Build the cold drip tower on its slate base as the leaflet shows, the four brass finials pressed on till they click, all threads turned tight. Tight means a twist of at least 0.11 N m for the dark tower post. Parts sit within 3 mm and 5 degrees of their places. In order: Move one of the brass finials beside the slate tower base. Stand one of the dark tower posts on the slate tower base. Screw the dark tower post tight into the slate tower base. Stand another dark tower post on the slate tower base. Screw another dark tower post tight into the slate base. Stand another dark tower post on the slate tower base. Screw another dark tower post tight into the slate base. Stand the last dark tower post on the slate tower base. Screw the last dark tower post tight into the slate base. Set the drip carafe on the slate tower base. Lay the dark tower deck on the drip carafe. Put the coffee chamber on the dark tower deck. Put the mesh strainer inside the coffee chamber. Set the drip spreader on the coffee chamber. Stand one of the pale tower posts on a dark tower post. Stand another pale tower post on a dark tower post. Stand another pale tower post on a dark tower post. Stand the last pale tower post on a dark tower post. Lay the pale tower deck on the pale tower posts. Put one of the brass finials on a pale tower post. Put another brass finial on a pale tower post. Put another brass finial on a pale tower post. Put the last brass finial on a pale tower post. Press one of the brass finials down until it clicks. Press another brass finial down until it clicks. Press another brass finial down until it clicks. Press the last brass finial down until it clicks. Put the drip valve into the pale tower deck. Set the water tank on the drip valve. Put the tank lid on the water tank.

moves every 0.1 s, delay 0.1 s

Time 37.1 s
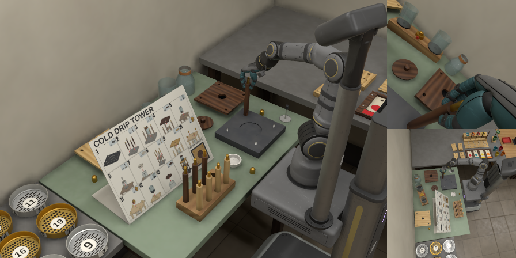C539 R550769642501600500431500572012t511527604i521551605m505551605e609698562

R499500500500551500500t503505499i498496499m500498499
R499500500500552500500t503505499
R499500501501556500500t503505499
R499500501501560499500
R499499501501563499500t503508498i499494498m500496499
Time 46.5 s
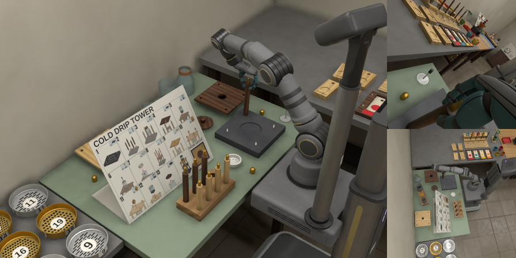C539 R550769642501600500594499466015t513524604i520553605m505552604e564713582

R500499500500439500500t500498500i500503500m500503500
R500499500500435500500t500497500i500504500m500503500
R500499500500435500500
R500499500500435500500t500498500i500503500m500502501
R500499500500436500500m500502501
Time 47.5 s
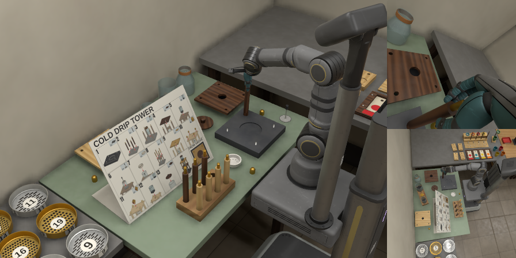C539 R550769641501600499501501600025t513521604i520558605m506558605e597697558

R500499501500442501500
R500499501500443500500e540509524
R500498502501441500500
R500500501500438500500
R500502501500435500500
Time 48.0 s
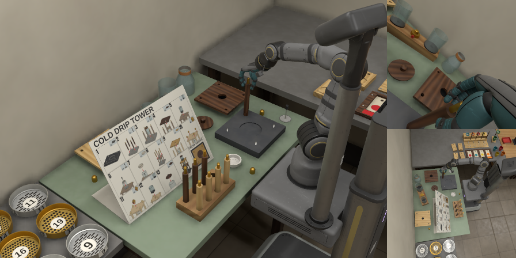C539 R550768641500600501423500564025t513520604i520558605m505558605e614700564

R500504501499435499500
R500503501500435499500
R500502501500435499500
R500501501500435500500
R500500500500436500500
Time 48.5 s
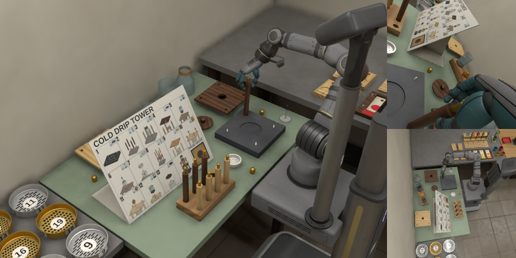C539 R550769642500600501404500471025t513520604i520558605m505558605e628718592

R499500500499451500500
R499499500500472499500
hold
hold
R500499499
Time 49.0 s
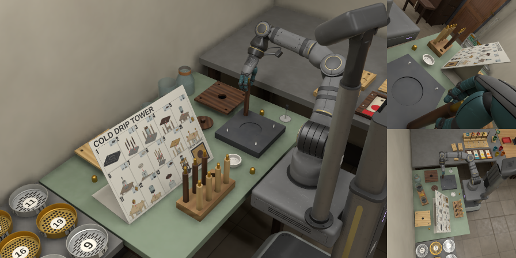C539 R550769642500600500433500426025t513520604i520558605m505558605e619729607

hold
hold
R500500501500501500500i500498500m500499500
R499500501500502501500t500504500i500494500m500495500
R499500501499503501500
R499500500500506501500t500504500i500495500m500495500
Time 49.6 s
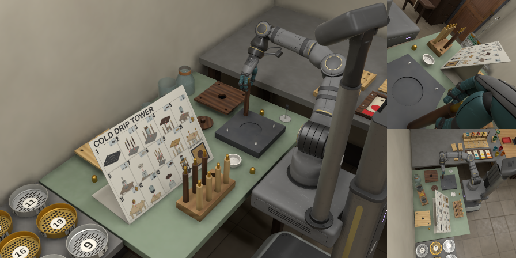C539 R550769642500600500432501426023t513521604i520556606m505557605e619729606

R500500500500524500500t500504500m500496500
R500499500500544499500t500499500m501500500
R500499500500559500500t501516495i498491497m500493497
R500499500500564500500t504530486i497484493m499486492
R500500500500565501500t505534483i497482492m498483491
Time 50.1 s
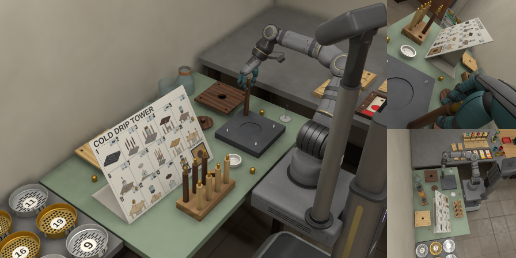C539 R550769642501600500408501462015t513525604i520551605m506553605e626723598

R499499500500565501500t505530485i497484493m499486493
R499498500500565501500t505529486m500486493
R499498500500564500500t504525489i495487495m502488495
R499499500500562500500t503521492i496488496m501490496
R499500501500559500500t503515495i497491497m501492497
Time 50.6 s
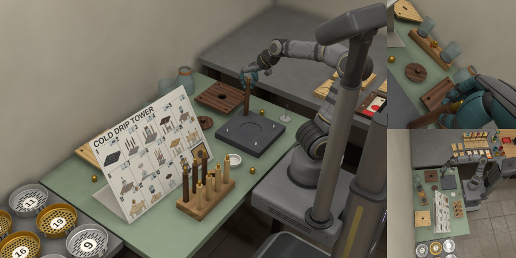C539 R550769642500600500417500556011t512527604i521550605m504551605e619702569

R499501501499557500500t502510497i498493498m501495498
R500501501499556500500t502507498i498494498m500496498
R500500501500558500500t502504499i499496499m500498499
R500500501501561499500t503503499
R500499501501563499500t503507498i499494498m500496499
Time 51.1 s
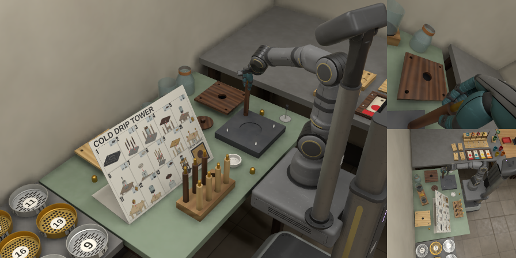C539 R550769642500600499491501600013t511526604i520551606m505552605e600697557

R500499501501565499500t503513497i498491497m500493498
R500498501501565499500t503519494i497488496m500491497
R500498500500565499500t503520493m500491496
R500498500500565499500t503518493i498490496m500492496
R500498500500565499500t503515495i498491497m500493497
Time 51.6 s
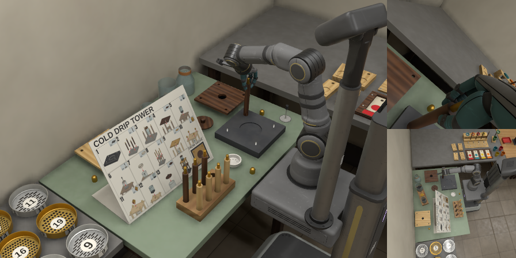C539 R550769642499600500577500564012t512526604i520550606m505551605e581700566

R500498500500565499500t502513496i498492497m499494498
R500498500500565500500t502512496
R500498500500555500500t502511496i498493497m499495498
R500498499500534500500t502511497
Rt502513496
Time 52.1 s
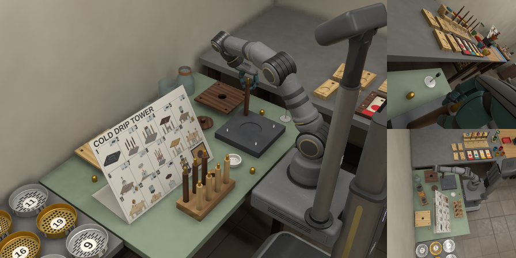C539 R550770642500600500596500473012t512526604i520550605m505551605e565712581

R499497499500503500500t503518494i499490497m500493497
Rt503523492i498488496m500491497
Rt503523491m500491496
hold
R500497500500499500500t501513496i499493498m500495498
R500497499500498500500t500501500i500499500m500499500
R500497499500487500500t500499500i500501500m500501500
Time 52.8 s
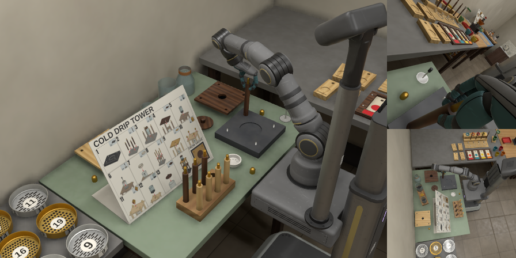C539 R550770642500600500592500461012t513526604i520550605m505551605e564713583

R500497499500466500500t500499500i500502500m500502500
R499497500500447501500t500499500i500502500m500503500
R500497500500436501500t500498500i500502500m500503500
R500497500500434500500t500495500i500507499m500505500
R500498500501434500500t500496500
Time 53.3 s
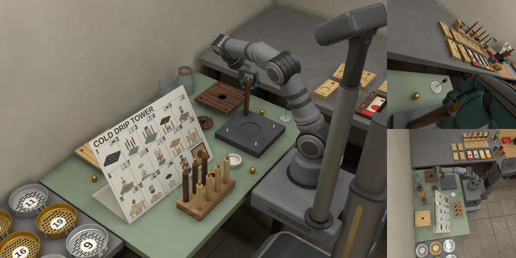C539 R550769642500600499599501512018t513523604i520553606m505554605e570706574

R500499501501434500500t500498500i500505500m500504500
R500499501500434501500i500501500
R500500500500434500500
R500500500500434500500m501500500
R500500500500435500500
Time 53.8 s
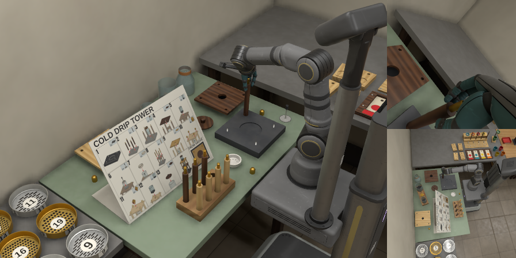C539 R550769642500600500542500591026t513520604i520559605m505559605e591697561

R500499501500438501500e537501492
R500498501500441501500e538504505
R499499501500443501500
R500499501501442500500e547514533
R500499502501440500500
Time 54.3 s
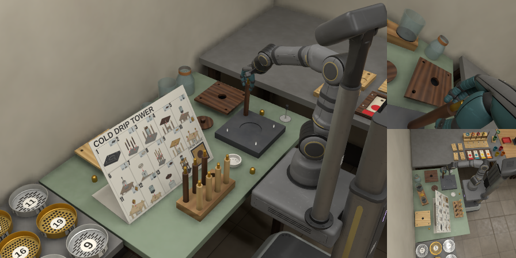C539 R550769641500600499452500587026t513520604i520558605m506558605e608698559

R500501501500437500500
R500503501500434499500
R500504501500433499500
R500503501500433500500
R500502501500434500500
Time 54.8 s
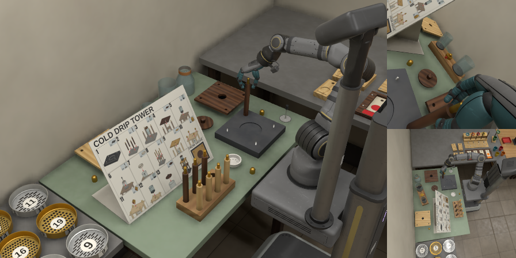C539 R550768641500600500402500521026t513520604i520558605m506558605e629713584

R500501500500434500500
R500500500500435499500
R499499500500452499500
R499499500500474499500
hold
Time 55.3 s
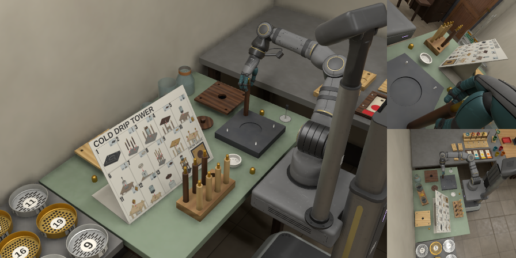C539 R550770642500600500434500425026t513520604i520558605m506558605e619730607

hold
hold
R500499500500501500500t500501500m500499500
R500499500500502500500t500505500i500496500m500496500
R500499500500503500500
R500499500500507500500i500496500m500496500
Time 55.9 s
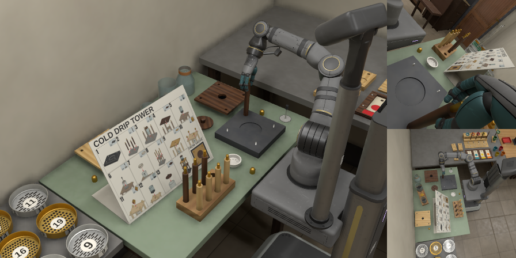C539 R550769642500600500439500421024t513521604i520558605m506557605e617731608

R499499500500524500500t500504500i500496500m500496500e517486483
R499499500501545500500t500504499i499499500m500499500
R500500500500560500500t502523491i498490497m499491496
R500500500500565501500t505538479i497482492m499483491
R499500500500566501500t507539476i497481491m498481489
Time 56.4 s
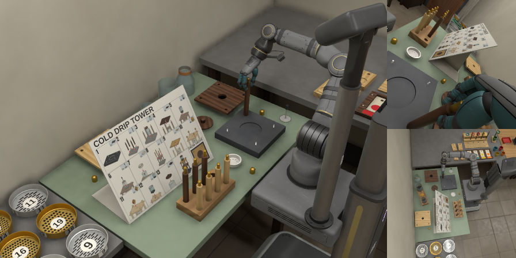C539 R550769642501600501411501455014t512526604i520553605m506553605e625724599

R499498499500566501500t507537478i497481491m498480489
R499498499500567500500t508535481i497483493m495481490
R499497500500566500500t508531484i499485494m496483492
R499498501500563500500t508527487i499487495m498486493
R499500501500558500500t507522491i499490497m498488495
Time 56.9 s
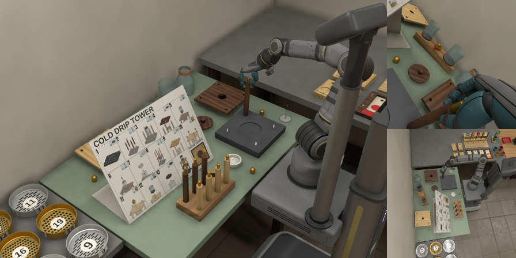C539 R550769641500600500414500551012t510528604i519552605m506553605e621703570

R499500501500556500500t506517494i499492498m500491497
R499500501500555500500t504514495i499494498m501494498
R499500501500556500500t503511496i499494498m501496498
R499500501500560500500t502510497
R499499501501563500500t503512497i499493498m500495498
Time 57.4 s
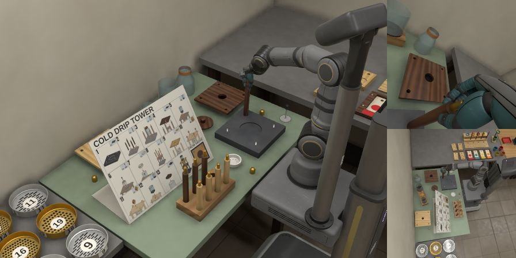C539 R550769641500600499484501599012t513527604i520553605m505552604e602697557

R499499501501566499500t503519493i498490496m500491496
R500499501501566499500t504525489i498487495m500488495
R500499501500567499500m500489495
R500498501500567499500m500488495
R500499501500567499500t504524490
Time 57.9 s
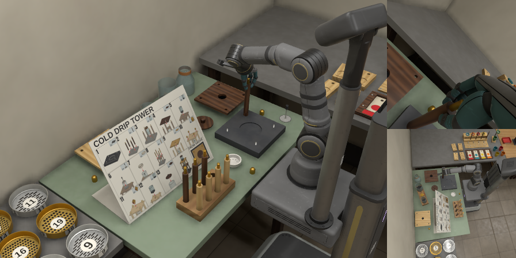C539 R550769641499600500573501569011t512528604i521552605m505552604e583699565

R500499501500566499500t504523491i497488496m499489496
R500499501500566500500t504521492i497489497
R500498500500559500500t506519493i498491497m499491496
R501498500500539500500t508516495i498493498m500492497
Rt510513496i498494498m501494498
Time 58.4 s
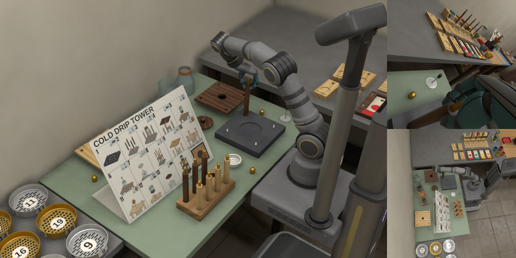C539 R550769642500600500597500476011t508528603i520551605m504551605e565711580

R500498500500505500500t510511497i498495498m501495498
Rt510510497m500496498
Rt510509497i499495498
Rt506506499i499497499m500497499
R501497500500498500500t500502500i500499500m500499500
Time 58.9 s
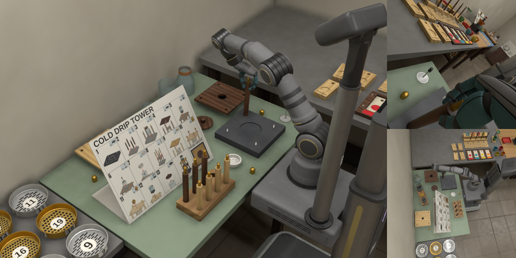C539 R550770642500600500592500461013t511526604i520552605m505551604e564713583

R501497500500491500500t498500500i500501500m500501500
R500497500500473500500t498500499i500501500m500502500
R500497500500455500500t499499499i500502500m500503500
R500497500500443500500t499499499i500503500m500503500
R500497500500439500500t501495500i500505500m500505500
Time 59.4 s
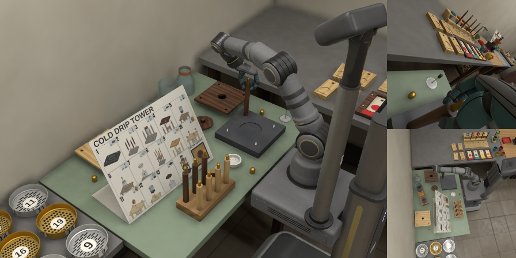C539 R550770642500600500600500495017t509524604i520554605m505554605e566710578

R500498500500439500500t502496500
R500498500501439500500t503497501m500503501
R500499500501439500500
R500499501500440501500
R500500500500440500500
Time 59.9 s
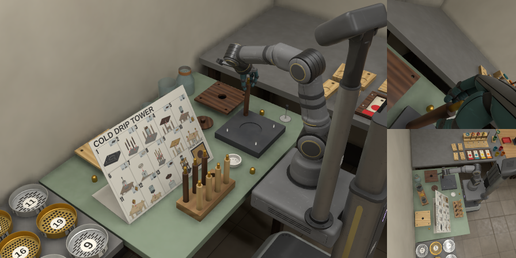C539 R550769642500600500563500578026t512520604i520558605m505558605e583699565

R500500501499445499500
R499500500499459493500
R498500501499474487500
R496501501499484483500
R496502500500487482500
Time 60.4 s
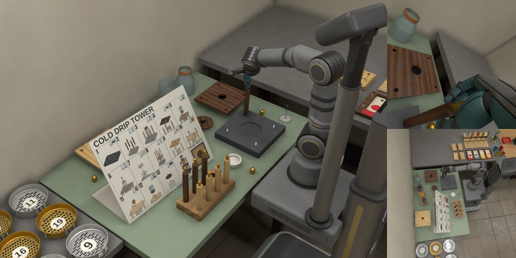C539 R550769642510600501502499600026t512520604i520558605m505558605e597697558

R497502500501488483500
R497502499502487483500
R497501499502487483500
R497502499503487482500
R498502499503488482500
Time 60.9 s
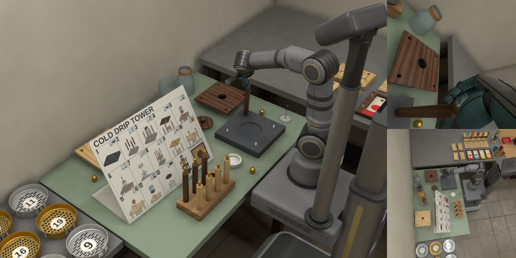C539 R550769641533594506484499599026t512520604i520558605m505558605e592697560

R498502499504488483500
R498502499505488483500
R498502499506487483500
R498502499506487483500
R498501498507487484500
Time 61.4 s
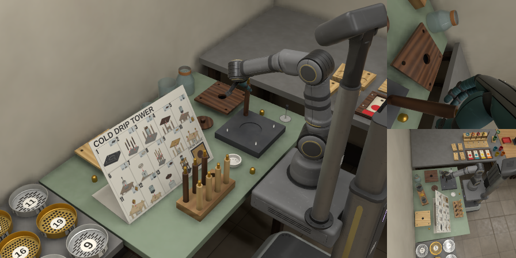C539 R549770641556580522463500593026t512520604i520558605m505558605e589698561

R499501498508488484500
R499502498507489486500
R499501499505492491500
hold
R500500501
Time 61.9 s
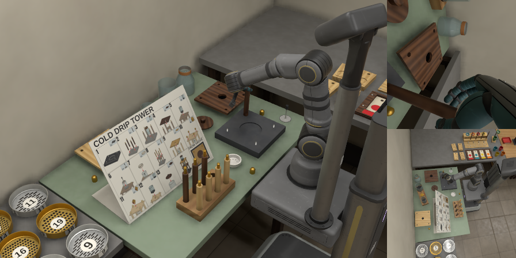C539 R549770641565564540448500586026t512520604i520558605m505558605e588698561

hold
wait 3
R501501501
hold
hold
hold
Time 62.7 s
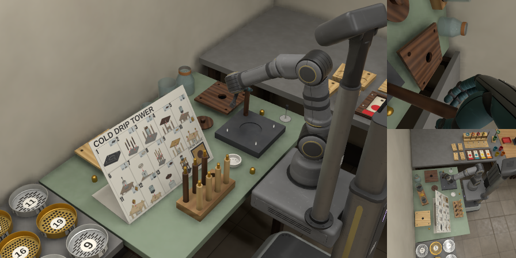C539 R549770641565564540448500586026t512520604i520558605m505558605e588698561

R500500501500501500500t501502500m500498500
Rt501506500i500495500m500495500
R500500501499502500500i500490501m500494500
Rt500505500m500494500
R500500500500502500500t500504500i499500500m500499500
R500500500500503500500t500506498i498495498m500496498
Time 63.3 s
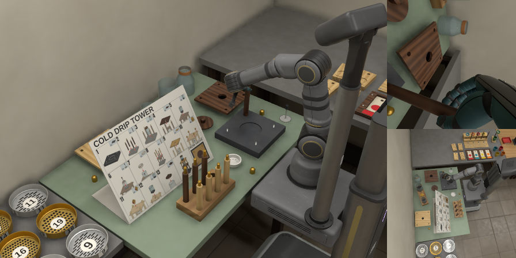C539 R549770641566565538450500586016t513525605i521553607m505554606e587698561

R500500501500509500500t502518493i497489495m500491495
R499500502500516500500t503528487i497482493m499484492
R499500503500521499500t504530485i497481492m499484492
R499499503500523499500
R500499503500523500500
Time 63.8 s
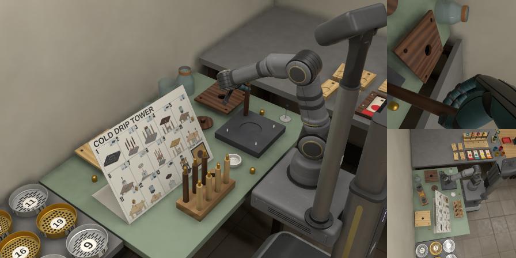C539 R549771641572564525467500595013t512527604i520552605m505552605e581700563

R500499503500524500500i498484494
R500499503500524500500t506530485
R500499503500524499500
R500499502500524500500
R501499502500524500500
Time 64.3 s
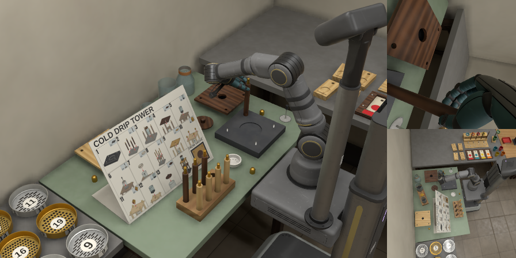C539 R549771642576564498503500600012t511526604i521551605m505552604e569705569

R501499502500524500500
R502499503500524499500
R503499503500524499500
R503499502500522499500
R504500501500516499500
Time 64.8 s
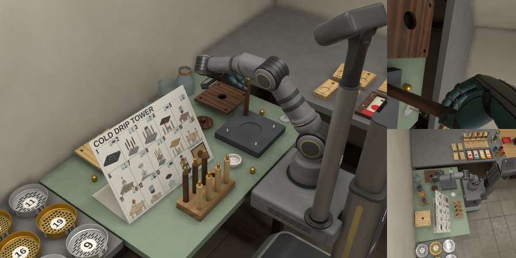C539 R548771642571565471538500593010t512528604i521549604m505553605e560713576

hold
R504499498500503500500t506529485i497488495m499483492
Rt504527487
hold
Rt502524488m500482491
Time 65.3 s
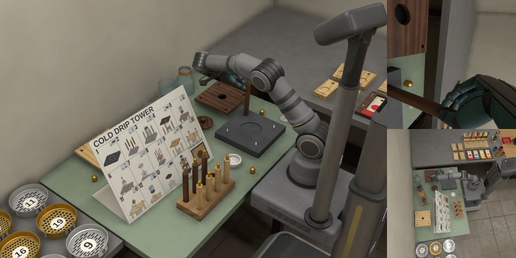C539 R548771643567565464547500588006t515532602i520549604m504554605e557717580

hold
Rt500515494i498492497m501487495
Rt500504499i500498499m501497499
Rt500499500i500501500m501501500
Rt500498500i500502500m499501500
Rt499497500i500502500m499501499
R503500499t499497500i500502500m499501499
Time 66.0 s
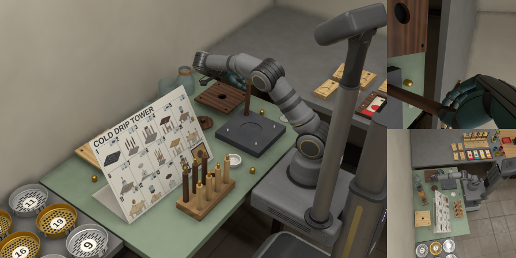C539 R548770642567564464547500588010t516531602i521551605m504557606e558717580

Rt498492501i500506500m500504499
Rt497489502i499507501m501504500
Ri499507501m502503500
Rt498495501m502499500
Ri500501500m501497500
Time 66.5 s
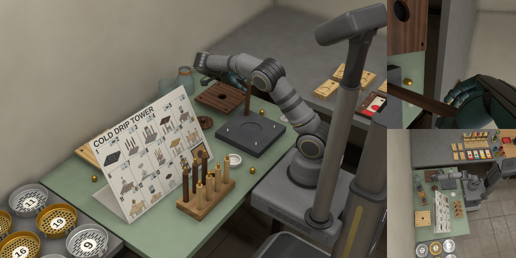C539 R549770642567564464547500588027t514520604i520559605m504561605e558717580

Ri500499500
R501498501
R501493501
R500486500
R500475500
